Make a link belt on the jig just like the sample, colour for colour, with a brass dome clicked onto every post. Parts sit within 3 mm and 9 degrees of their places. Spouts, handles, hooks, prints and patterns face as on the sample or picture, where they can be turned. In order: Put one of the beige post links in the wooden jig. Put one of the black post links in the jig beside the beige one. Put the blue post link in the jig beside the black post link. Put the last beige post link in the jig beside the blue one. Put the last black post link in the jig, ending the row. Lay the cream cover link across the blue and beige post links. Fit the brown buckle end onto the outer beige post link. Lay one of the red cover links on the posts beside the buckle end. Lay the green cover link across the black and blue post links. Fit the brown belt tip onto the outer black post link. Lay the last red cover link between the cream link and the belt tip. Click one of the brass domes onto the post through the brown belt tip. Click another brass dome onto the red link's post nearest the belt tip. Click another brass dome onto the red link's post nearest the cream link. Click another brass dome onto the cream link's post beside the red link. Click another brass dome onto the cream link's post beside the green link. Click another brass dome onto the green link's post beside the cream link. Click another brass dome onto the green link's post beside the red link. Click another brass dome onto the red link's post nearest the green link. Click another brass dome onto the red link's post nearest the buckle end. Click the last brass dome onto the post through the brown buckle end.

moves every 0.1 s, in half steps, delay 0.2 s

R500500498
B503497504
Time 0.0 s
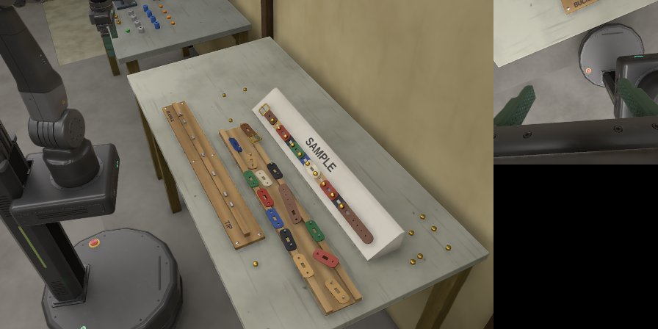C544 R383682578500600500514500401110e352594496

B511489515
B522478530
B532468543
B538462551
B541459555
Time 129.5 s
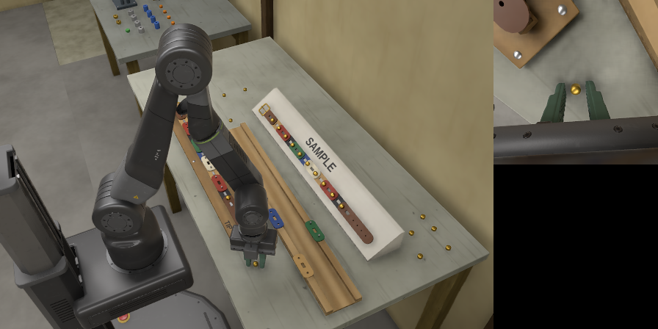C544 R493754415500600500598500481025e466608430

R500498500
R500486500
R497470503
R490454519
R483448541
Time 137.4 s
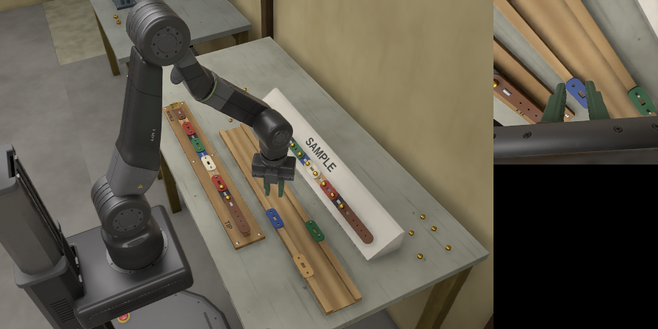C544 R510735459500600501598500481025e452603448

R600488453
R600486453
R600486453
R598488453
R598488453
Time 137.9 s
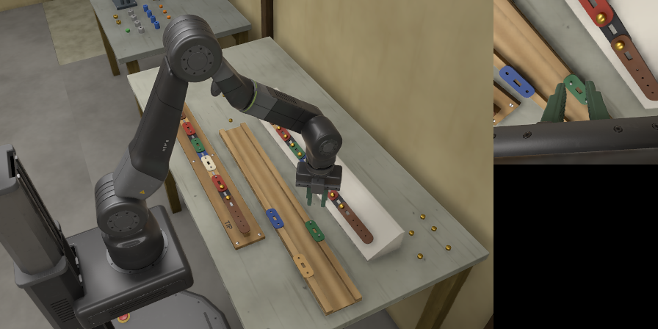C544 R538732446500600500598500481025e468610444

R598488453
R600490453
R599492455
R599496455
R598498453
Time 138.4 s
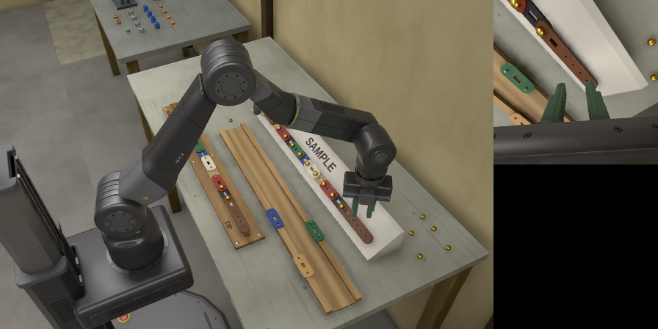C544 R565730433500600500598500481025e484621438

R598498453
R597500456
R585514462
R570534469
R543558481
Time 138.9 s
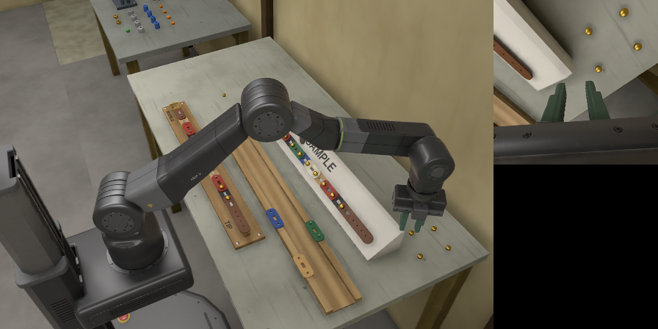C544 R592730421499600500598501481025e502640433

R518572493
R503562499
R498540499
R497518501
hold
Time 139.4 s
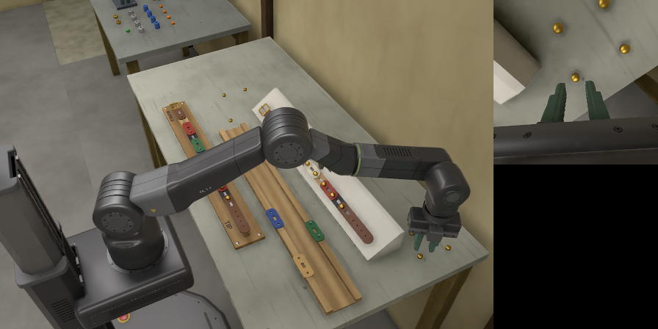C544 R600745417500600500598500481025e512658430

hold
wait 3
R495496502
R495494502
hold
hold
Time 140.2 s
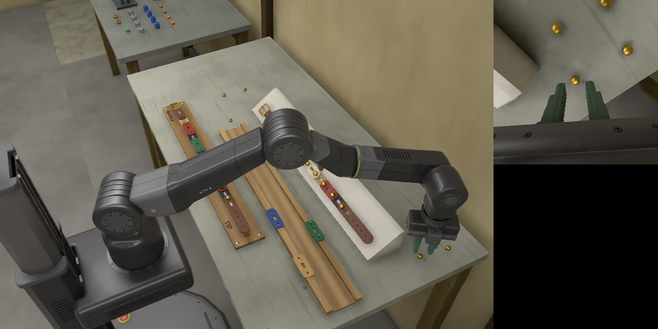C544 R600747417500600500598500481025e513658430

hold
R498514499
R500528500
R499532502
R499526502
R497514501
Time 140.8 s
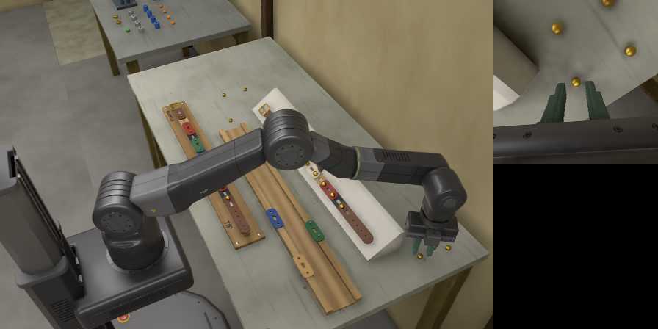C544 R600750417500600500598500481025e513660430

hold
hold
R497498501500500500475
hold
hold
hold
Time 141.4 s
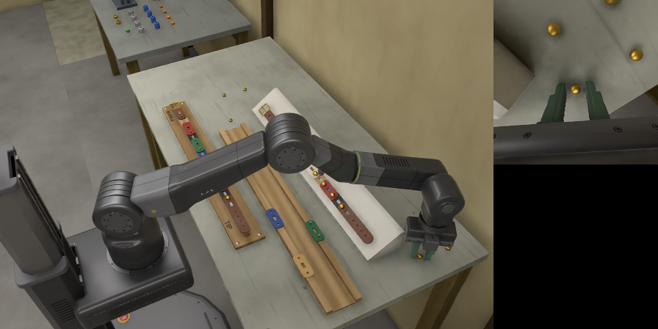C544 R600754417500600500598500481025e514662431

hold
hold
R497496501
R497482501
R497464501
R497434501
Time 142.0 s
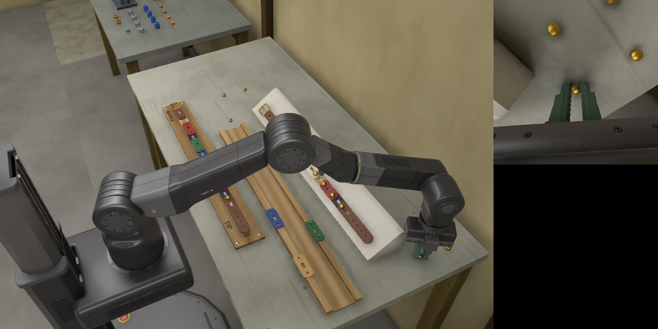C544 R600754417500600500598500481012e514662431

R495410502
R482404507
R464418517
R438444533
R416470545
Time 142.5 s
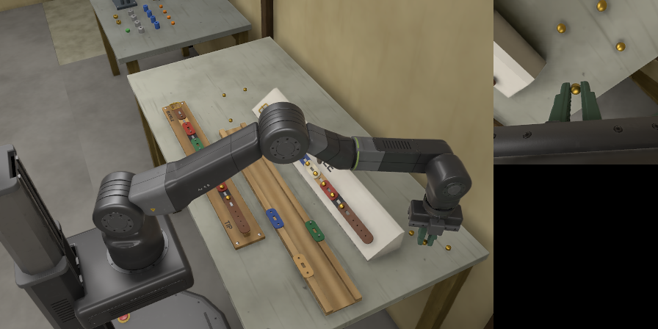C544 R599736418500600500598500481012e510652431

R400488551
R398496552
R397502554
R397504554
R397506554
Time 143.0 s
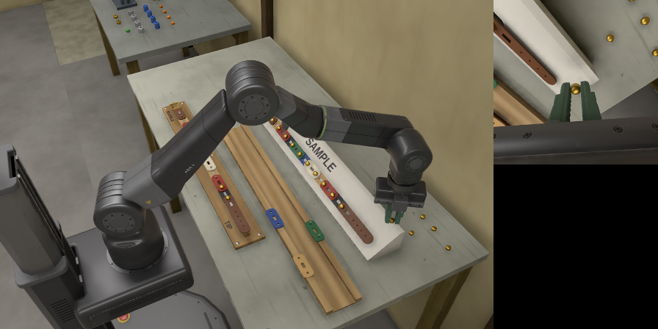C544 R577729429501600500598500481012e493630436

R398506552
R398508552
R397508554
R397508554
R398508552
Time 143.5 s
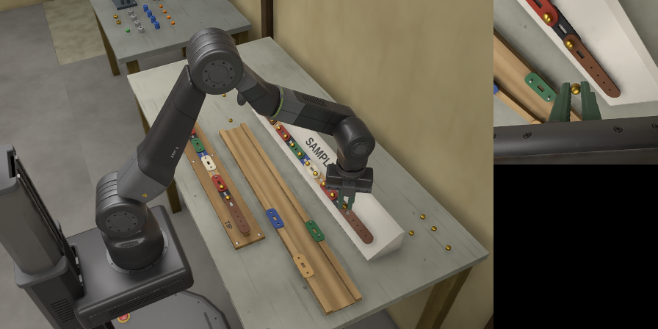C544 R550731443500600500598500481012e476615442

R398508552
R398508552
R398508552
R398508552
R398508552
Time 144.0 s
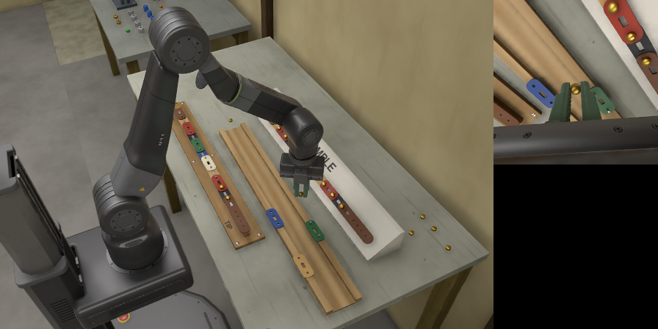C544 R523733458500600500598500481012e460607448

R398508552
R398508552
R398508552
R398508552
R400510551
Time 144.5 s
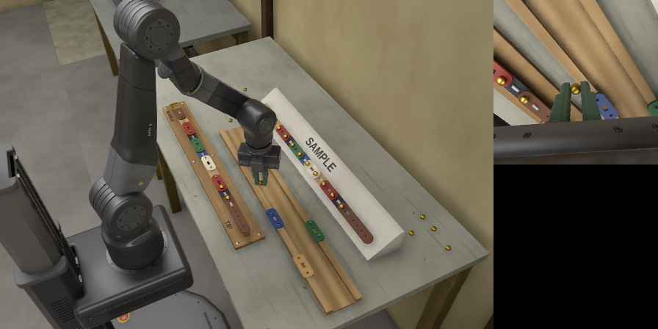C544 R496736472501600500598499481012e445602452

R405508551
R412508548
R433506535
R458504521
R483500510
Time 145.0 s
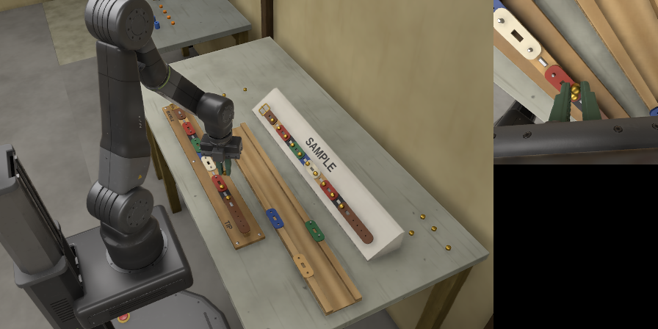C544 R470738486501600500598499481012e432600457

hold
hold
hold
hold
hold
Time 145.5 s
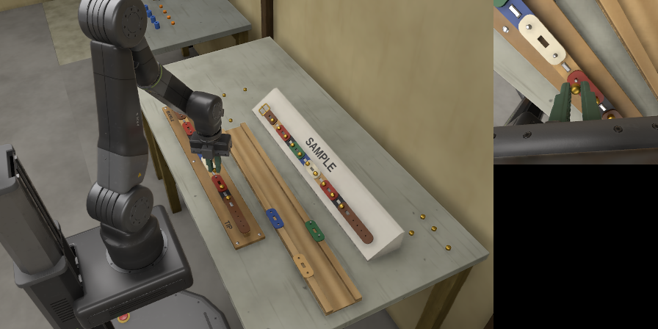C544 R464739488500600500598500481012e430600458

R501500498
R502502496
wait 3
R498508499
R498518499
R500524500
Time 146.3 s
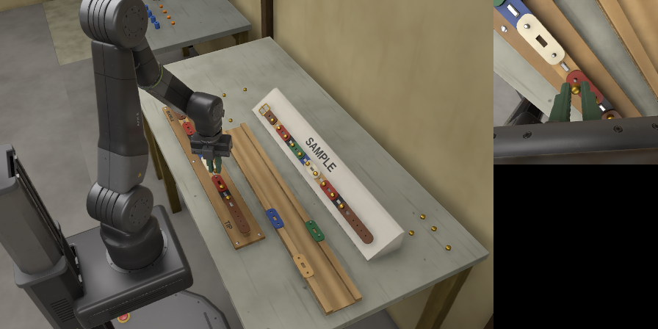C544 R464739488500600500598500481012e430600458

R501524498
R501520498
R499516497
R500514500
R498516499
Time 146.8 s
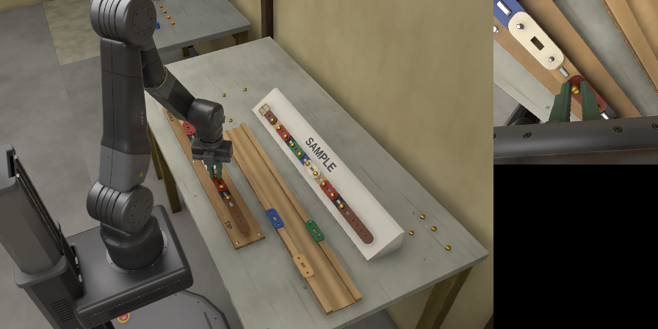C544 R464745488500600500598500481012e433602464

hold
R501514498
hold
hold
R501506498
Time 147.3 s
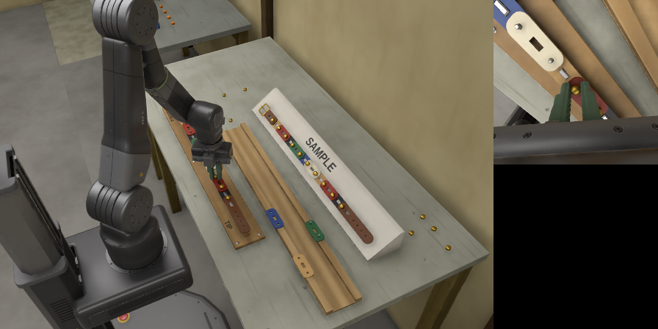C544 R464746488500600500598500481012e434603465

R501502498500500500510
R501500498
hold
hold
hold
hold
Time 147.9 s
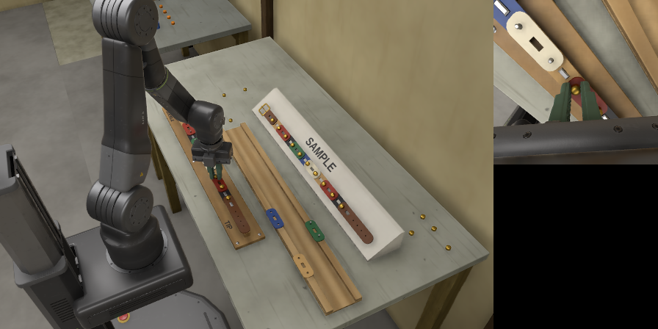C544 R464746488500600500598500481021e434603465

R498498499
R498486499
R503474497
R523468488500504500500
R545470480501508498503
R573476470502512496500
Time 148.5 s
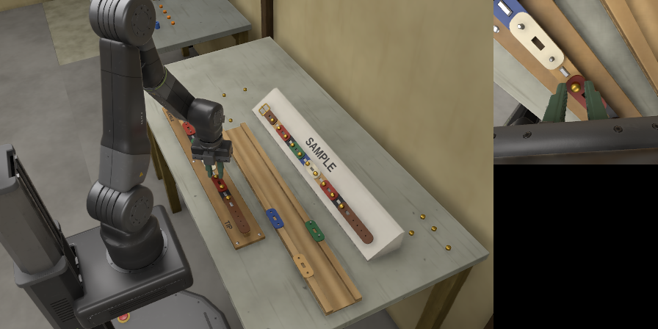C544 R464743488500600500598500481022e432602462

R593482461502514496500
R601488456502516496500
R603490457502516494500
R603490457502516494500
R601490456502516494500
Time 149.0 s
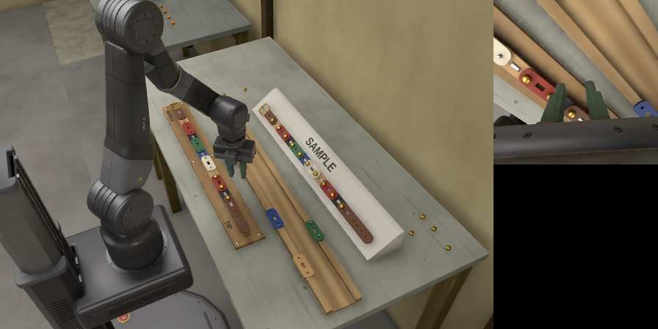C544 R484737480502600502595498470025e439601455

R601490456502518494500
R600488458502518494500
R602488459504516495500
R602488459504516495500
R601490456502516496500
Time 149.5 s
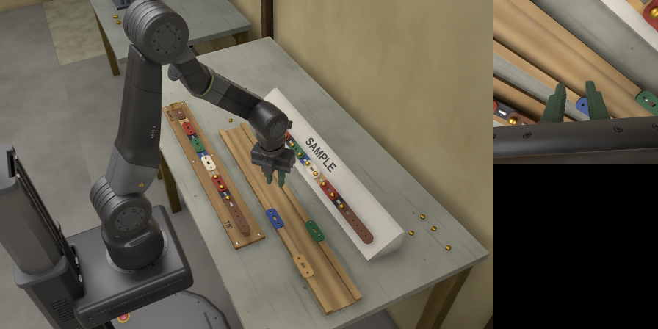C544 R512735469507600504590496456025e452604451

R599490457502516496500
R600488458504516495500
R600488458504516495500
R599488457504516495500
R598488459504516495500
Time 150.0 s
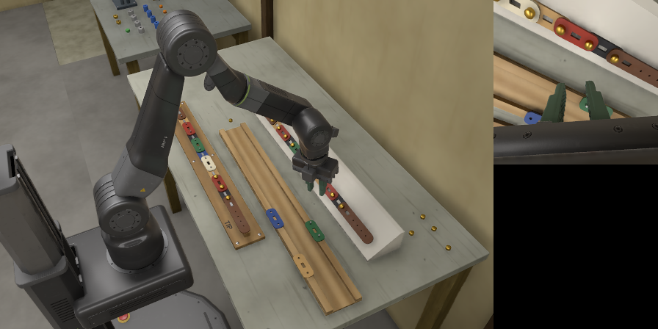C544 R539732457510599506582495443025e466610446

R599488457504516495500
R600490458504516495500
R600492460504516495500
R600494460504516495500
R598500459505516498500
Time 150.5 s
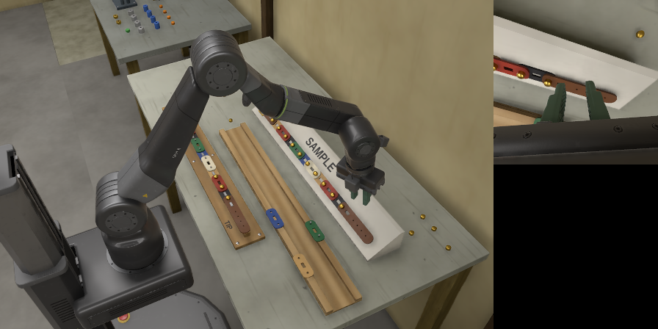C544 R567729446514599508572495431025e481619441

R598508459505516498500
R598520459504516495500
R594532462504516495500
R589542464506514496500
R585550464506514496500
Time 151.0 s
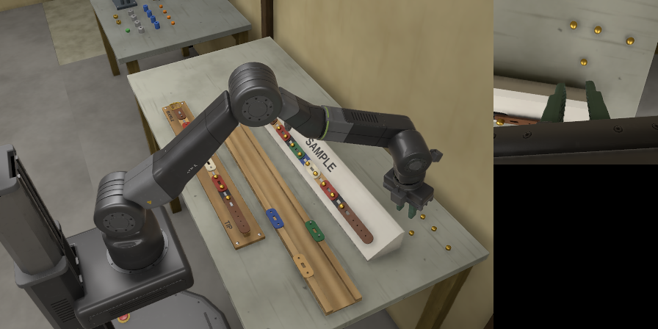C544 R594731435518598510561497421025e498635436

R579548466504514495500
R573544470503512497500
R552530479503508497500
R531520487
R513504495501502498500
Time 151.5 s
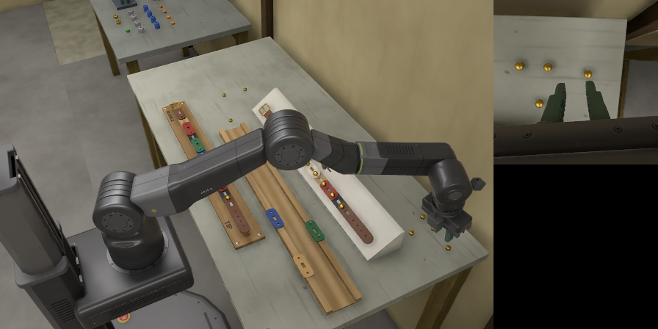C544 R617744425521597512550500414025e515663431

R503500499
hold
hold
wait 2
R495496502
R494496504
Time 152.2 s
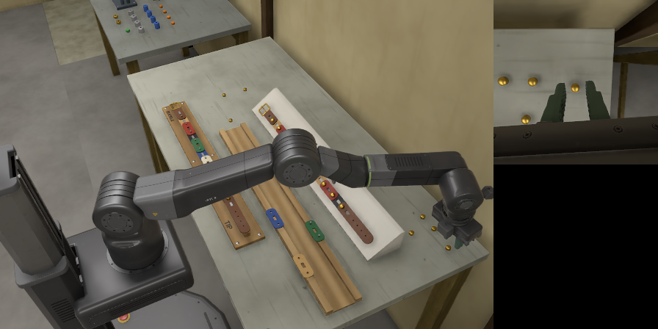C544 R621747424522597513549501413025e518672430

hold
hold
hold
R497512501
R497526501
R497532501
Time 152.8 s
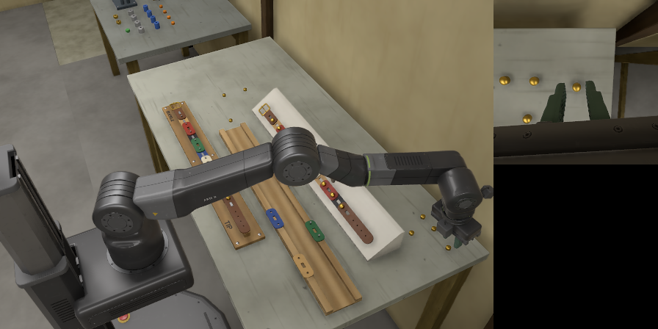C544 R621747424522597513549500413025e517671430

R497524501
R497512501
hold
hold
R497498501500500500475
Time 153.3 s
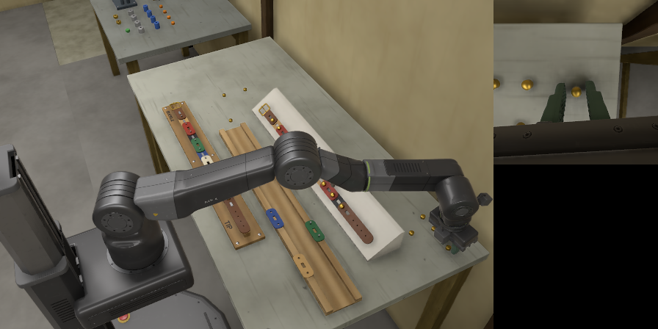C544 R621753424522597513549501413025e518674430

hold
hold
hold
hold
hold
R497496501
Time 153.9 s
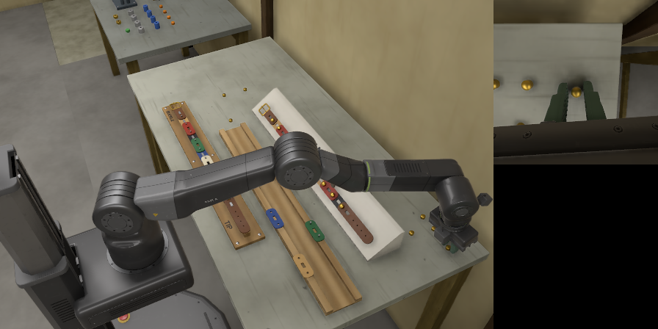C544 R621753424522597513549501413013e518674430

R496488500
R490476502
R473462512
R450450525
R427442534
R413442541
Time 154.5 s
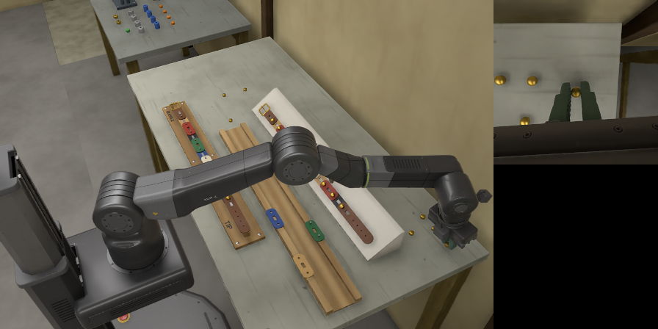C544 R619749425522597513549501413012e516668431

R408442543500500500500
R406444543
R403450544
R402460547
R398474550
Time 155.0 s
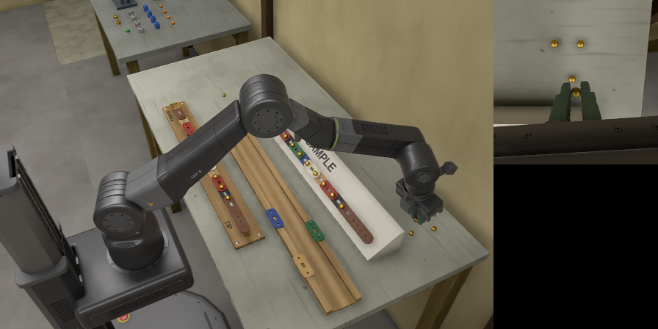C544 R597734435523596513548500413012e500637436

R396486550
R395494549
R395500549
R395504549
R395506549
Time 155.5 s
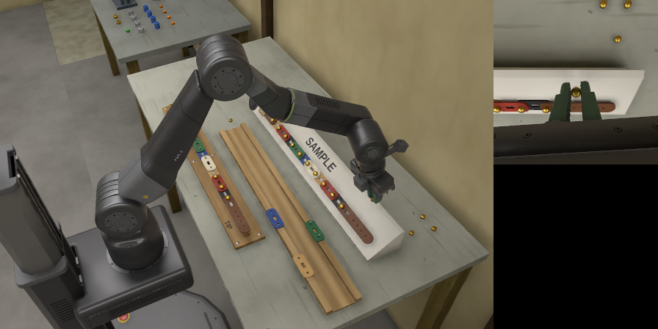C544 R570728448523597513548500413012e480618441

R395506549
R396508550
R396510550
R395510547
R395508547
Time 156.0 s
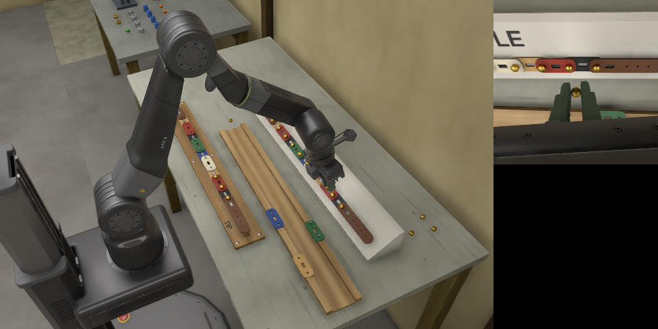C544 R542730461523597513548500413012e463608446

R395508547
R395510549
R396510550
R397508548
R395508547
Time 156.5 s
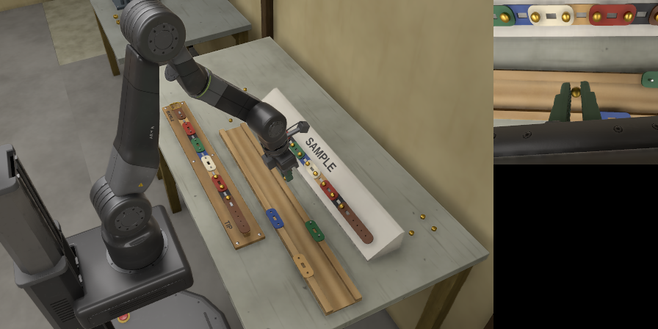C544 R515733474523597512548500412012e448602450

R395510547
R395510549
R396510550
R397510548
R403510546
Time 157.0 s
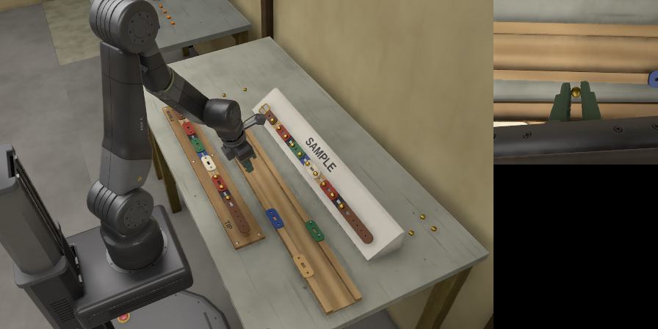C544 R487735487523597512548499412012e434600454

R410510542
R432508532
R457506519
R482502507
R495500502
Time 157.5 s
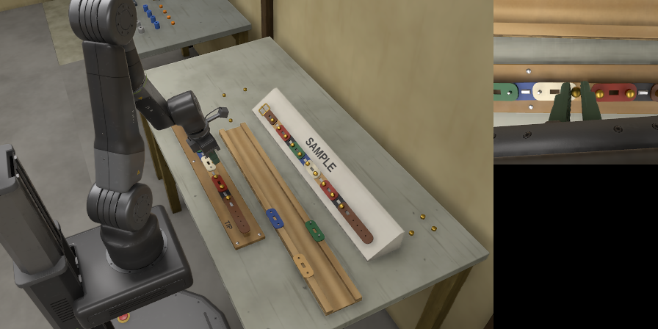C544 R463738499523596512549499413012e424599459

hold
hold
hold
R503500499
R505500498
R503500497
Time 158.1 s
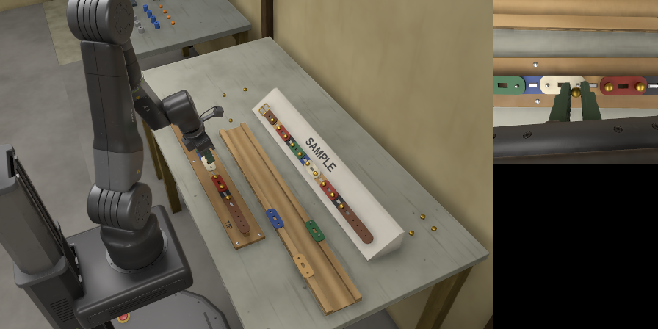C544 R460738500523597513548500413012e423599460

hold
R501500498
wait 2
R501506498
R503516499
R503524499
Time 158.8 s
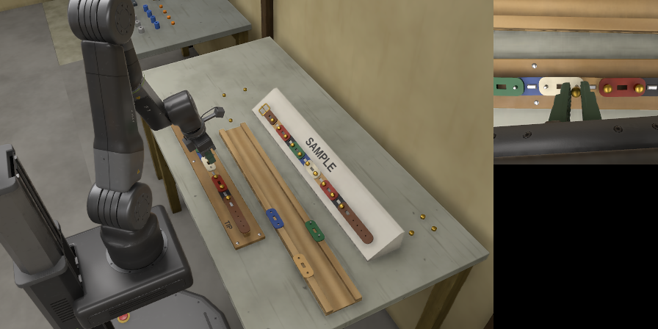C544 R461738500523597512549500413012e424600460

R500526500
R498522499
R499516497
R503516499
R502516501
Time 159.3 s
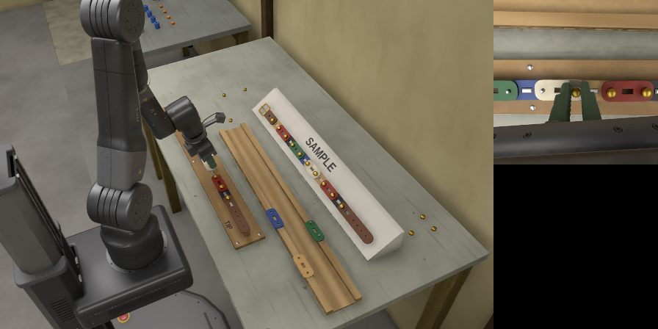C544 R461744500523597512548500413012e427602467

R503516499
hold
hold
hold
R503506499
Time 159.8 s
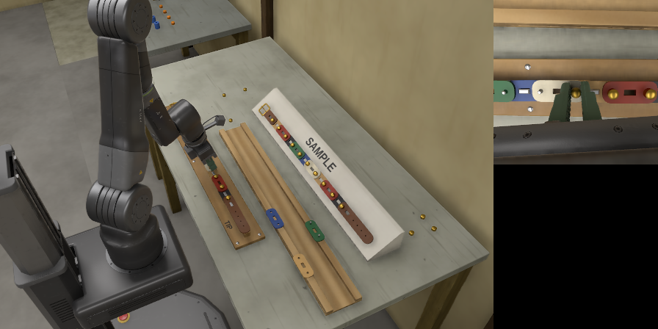C544 R461746500523596513549500413013e430603468

R503502499499500502510
hold
hold
hold
R503502499
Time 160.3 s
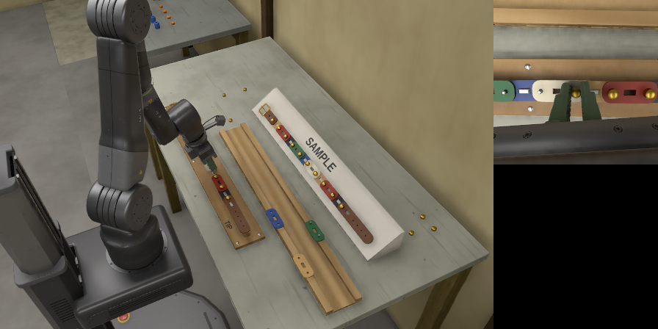C544 R461746500523596513549501413012e430603468

hold
R503498497
R505488498
R508476497
R522468490498500499500
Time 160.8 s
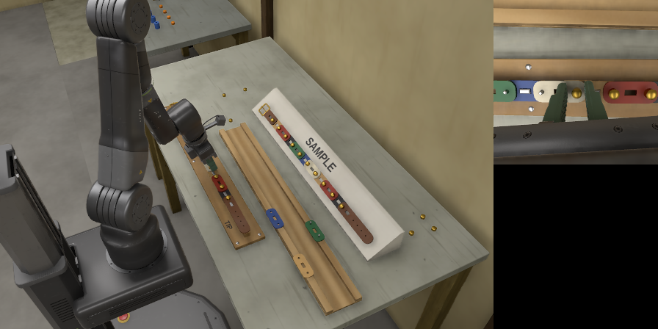C544 R461745500522597513549501413022e429603468

R544466477497500501503
R570474467498500504500
R588482457498500506500
R597488454
R600490453497502503500
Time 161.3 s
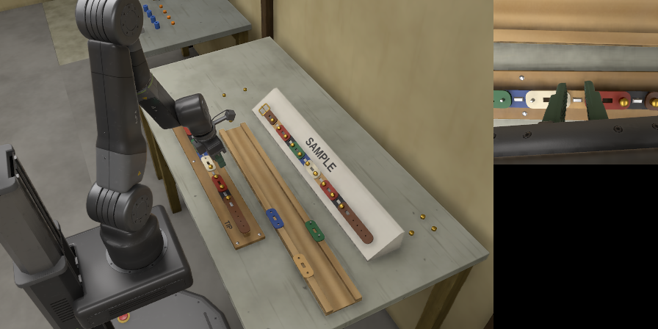C544 R470738496521597512549501413022e428600459

R601490451495502502500
R601490451496500505500
R600490453496500505500
R600490453497500503500
R599490451497500503500
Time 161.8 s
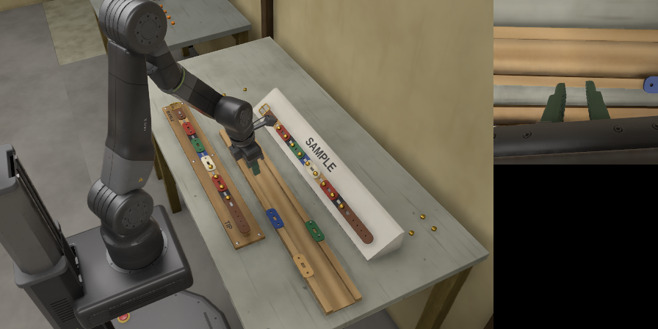C544 R496736484516598510548501412025e441601455

R597488450497500503500
R598488453497500503500
R596490454497500503500
R596490454497500503500
R596490454497500503500
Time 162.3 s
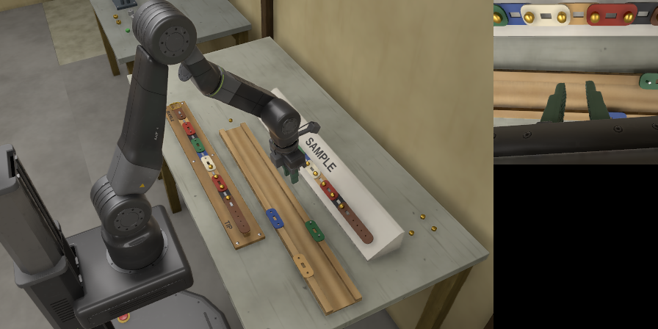C544 R523733472512599508549501413025e456606451

R596490454496500505500
R596490454496500505500
R596490454497502503500
R596490454497502503500
R595492455497500503500
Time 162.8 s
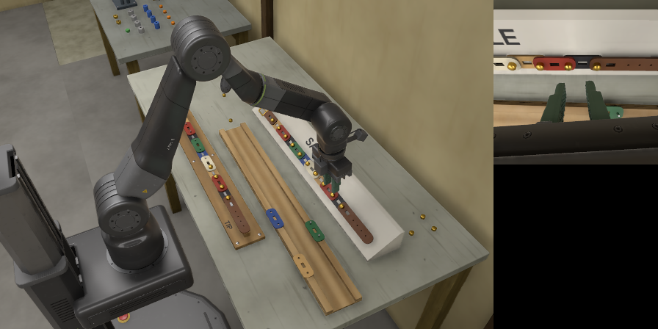C544 R549731459507600505549501413025e473614448

R597496456497500503500
R595502455497500503500
R595510455497500503500
R590528458498500504500
R582546461498500504500
